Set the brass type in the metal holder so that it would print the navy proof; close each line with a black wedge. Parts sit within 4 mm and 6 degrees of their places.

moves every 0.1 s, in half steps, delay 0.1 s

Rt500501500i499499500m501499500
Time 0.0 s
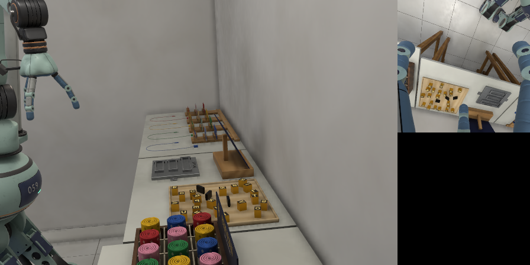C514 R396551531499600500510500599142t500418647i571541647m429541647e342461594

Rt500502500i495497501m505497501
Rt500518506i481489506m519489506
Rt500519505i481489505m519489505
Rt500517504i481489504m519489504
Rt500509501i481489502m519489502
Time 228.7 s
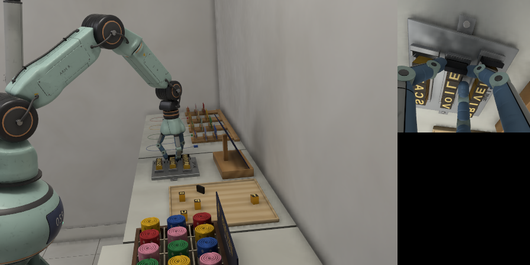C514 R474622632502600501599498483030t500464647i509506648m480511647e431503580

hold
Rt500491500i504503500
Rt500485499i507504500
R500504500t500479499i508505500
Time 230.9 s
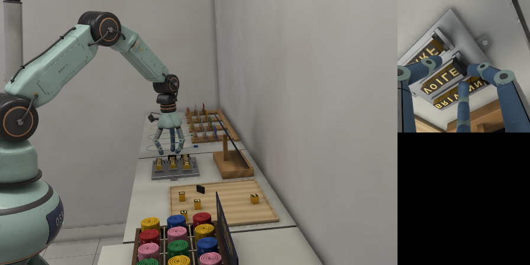C514 R470617636500600500583500556038t500456647i513507646m480511647e428501581

R500500500500498500500
hold
Rt500511500i494497500m509495500
Rt500511503m508496501
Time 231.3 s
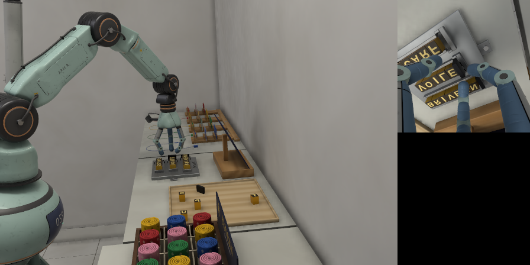C514 R470617636500600500581500558038t500457647i513507646m480511647e428501581

Rt500510504m508496501
Rt500511503m508496499
Rt500516500
Rt500519497
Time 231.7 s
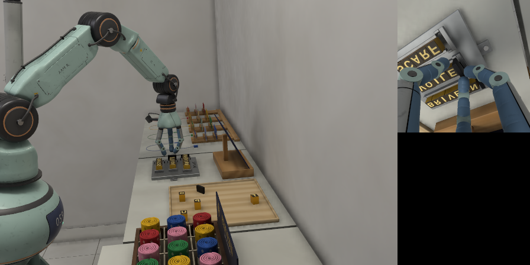C514 R470617636500600500581500558016t500472651i508504646m490506647e428501581

Rt500517496
Rt500511497
hold
hold
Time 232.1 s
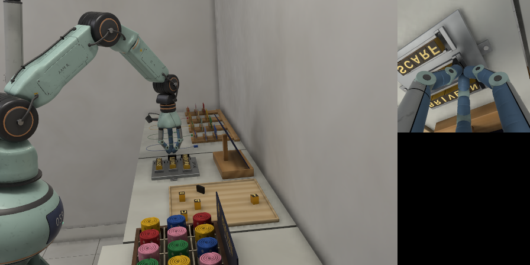C514 R470617636500600500581500558002t500491647i508504647m492505647e428501581

hold
R500506500
R500514500
R500516500
R500514500
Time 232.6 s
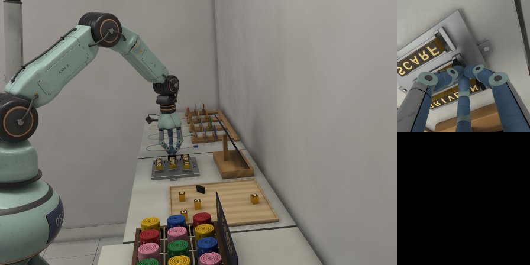C514 R470619636500600500582500558001t500492647i508504647m493505647e428502582

R500514500m501499500
R500518500m500498500
R500520498
R502522498m500498501
